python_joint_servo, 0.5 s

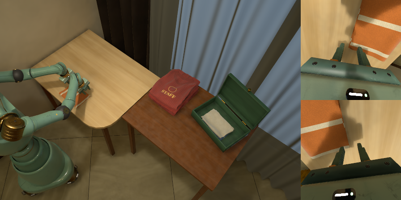R joints 58 3 -55 54 61 -95 -25, 595 -65 62, 23 1 -97, 97 6 23, 40. L joints 52 7 -48 64 59 -101 -17, 580 92 61, 23 0 -97, -97 -6 -23, 40. Torso joints 368. Base. Camera 97 -1120 1615, 41 34 -84, 66 -75 2
right.servo_j([1.004, 0.049, -0.952, 0.949, 1.072, -1.649, -0.433])
right.gripper.move(0.040)
left.servo_j([0.899, 0.116, -0.836, 1.119, 1.032, -1.762, -0.301])
left.gripper.move(0.040)
torso.move(0.368)
base.move(0.000, 0.000, 0.000)

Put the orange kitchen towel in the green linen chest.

right.servo_j([1.008, 0.070, -0.930, 1.031, 1.109, -1.743, -0.364])
left.servo_j([0.900, 0.132, -0.819, 1.199, 1.067, -1.848, -0.256])
